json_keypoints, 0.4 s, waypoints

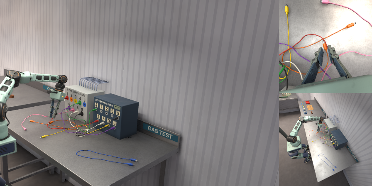R 503 193 59, -35 -10 -93, -29 96 0, 20. Base. Camera -485 -1447 741, 75 62 -24, 65 -76 8
{"arm": {"points": [544.4, 205.6, 171.2, 508.4, 174.5, 59.2, 496.9, 212.5, 59.4]}, "base": [0.0, 0.0, 0.000]}

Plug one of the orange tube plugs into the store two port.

{"arm": {"points": [552.3, 200.6, 168.2, 517.9, 168.3, 56.1, 504.6, 205.7, 56.4]}}
